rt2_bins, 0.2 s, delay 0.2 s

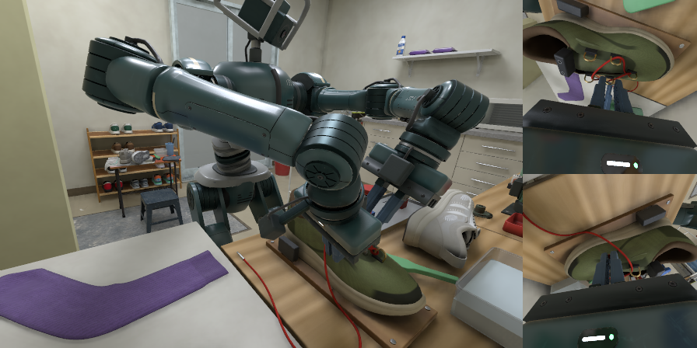R 519 -154 895, -20 47 -86, -97 1 24, 5. L 529 -96 933, -23 -37 -90, 97 -1 -25, 16. Base. Camera 722 -453 1129, -77 55 -31, 57 82 5

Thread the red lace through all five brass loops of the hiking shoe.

0 130 134 130 128 128 128 255 126 126 122 128 128 128 219 128 128 128
